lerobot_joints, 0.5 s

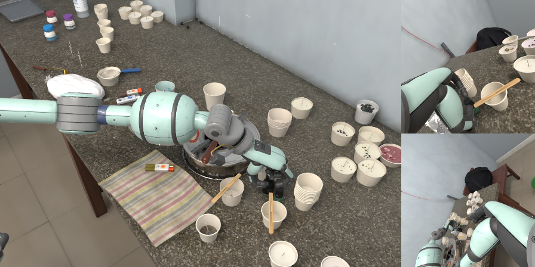R joints 22 18 -25 146 26 -76 120, 445 -5 258, 25 97 -6, 90 -25 -36, 96, tips 15 -12 123, 21 106 124, 4 106 125, -13 107 122. L joints 70 25 -47 38 50 -49 6, 811 336 64, 14 -4 -99, -99 -1 -14, 9, tips 17 -30 107, 18 -64 108, 6 -44 74, -10 -40 66. Torso joints 305. Camera 735 -222 743, -12 73 -68, 99 14 -3
{"right_j1.pos": 22.4, "right_j2.pos": 18.3, "right_j3.pos": -25.3, "right_j4.pos": 145.8, "right_j5.pos": 26.0, "right_j6.pos": -76.5, "right_j7.pos": 119.7, "right_grip.pos": 100, "right_thumb_x.pos": 14.9, "right_thumb_y.pos": -12.0, "right_thumb_z.pos": 123.1, "right_index_x.pos": 21.1, "right_index_y.pos": 105.6, "right_index_z.pos": 124.2, "right_middle_x.pos": 3.9, "right_middle_y.pos": 106.3, "right_middle_z.pos": 125.3, "right_ring_x.pos": -12.6, "right_ring_y.pos": 106.7, "right_ring_z.pos": 121.6, "left_j1.pos": 69.7, "left_j2.pos": 25.1, "left_j3.pos": -46.5, "left_j4.pos": 37.9, "left_j5.pos": 49.6, "left_j6.pos": -48.7, "left_j7.pos": 6.0, "left_grip.pos": 9, "left_thumb_x.pos": 17.5, "left_thumb_y.pos": -30.0, "left_thumb_z.pos": 106.6, "left_index_x.pos": 17.9, "left_index_y.pos": -64.2, "left_index_z.pos": 108.2, "left_middle_x.pos": 6.3, "left_middle_y.pos": -43.6, "left_middle_z.pos": 74.0, "left_ring_x.pos": -9.9, "left_ring_y.pos": -40.2, "left_ring_z.pos": 66.2, "t1.pos": 305.3}

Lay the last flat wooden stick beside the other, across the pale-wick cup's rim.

{"right_j1.pos": 22.4, "right_j2.pos": 18.3, "right_j3.pos": -25.3, "right_j4.pos": 145.8, "right_j5.pos": 26.0, "right_j6.pos": -76.4, "right_j7.pos": 119.6, "right_grip.pos": 100, "right_thumb_x.pos": 14.9, "right_thumb_y.pos": -12.0, "right_thumb_z.pos": 123.1, "right_index_x.pos": 21.1, "right_index_y.pos": 105.6, "right_index_z.pos": 124.2, "right_middle_x.pos": 3.9, "right_middle_y.pos": 106.3, "right_middle_z.pos": 125.3, "right_ring_x.pos": -12.6, "right_ring_y.pos": 106.7, "right_ring_z.pos": 121.6, "left_j1.pos": 69.5, "left_j2.pos": 25.1, "left_j3.pos": -46.7, "left_j4.pos": 38.1, "left_j5.pos": 49.1, "left_j6.pos": -48.6, "left_j7.pos": 6.5, "left_grip.pos": 9, "left_thumb_x.pos": 17.6, "left_thumb_y.pos": -30.2, "left_thumb_z.pos": 107.0, "left_index_x.pos": 17.9, "left_index_y.pos": -64.1, "left_index_z.pos": 107.4, "left_middle_x.pos": 6.3, "left_middle_y.pos": -43.6, "left_middle_z.pos": 74.0, "left_ring_x.pos": -9.8, "left_ring_y.pos": -40.0, "left_ring_z.pos": 65.7, "t1.pos": 305.3}
